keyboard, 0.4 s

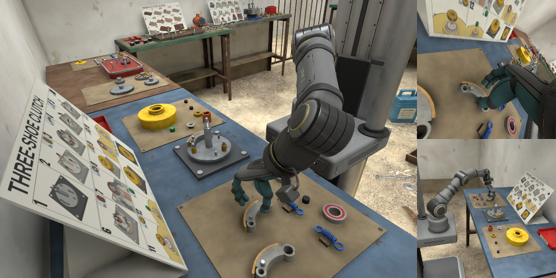R 58 370 333, 6 100 -4, -77 7 64, 30, tips 12 18 104, 20 61 105, 5 61 105. Base. Camera 405, -4 54 84, 100 8 0

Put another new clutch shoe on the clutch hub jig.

> f12
